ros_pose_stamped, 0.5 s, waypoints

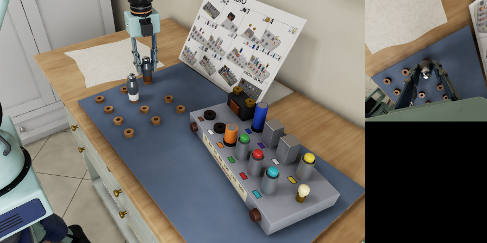R 530 259 84, 0 0 -100, 98 -21 0, 38. Base. Camera 117 -523 600, 44 61 -66, 81 -59 0
pose: {position: {x: 0.5303, y: 0.2586, z: 0.0837}, orientation: {x: -0.778, y: -0.628, z: -0.001, w: 0.001}}
gripper: {position: 0.0385}
base: {forward: 0.0000, left: 0.0000, turn_left: 0.000}

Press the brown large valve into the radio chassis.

pose: {position: {x: 0.5305, y: 0.2579, z: 0.0992}, orientation: {x: -0.778, y: -0.628, z: -0.001, w: 0.001}}
gripper: {position: 0.0283}
